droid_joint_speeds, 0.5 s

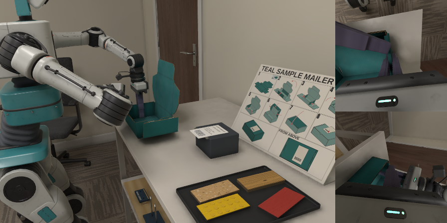R joints 55 35 -93 121 1 -36 150, 421 87 85, 50 75 -43, 23 36 90, 0. L joints 91 23 -111 89 90 -70 65, 476 95 20, 2 0 -100, 2 100 0, 9. Torso joints 360. Base. Camera 146 -1130 462, 34 88 -33, 93 -37 -5

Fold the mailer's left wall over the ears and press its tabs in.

[0.49, 0.32, -0.08, 0.30, 0.63, 0.02, -0.25, 1.00, 0.02, 0.01, 0.01, 0.03, 0.00, -0.01, 0.03, 0.95, 0.004, 0.000, 0.000, 0.000]
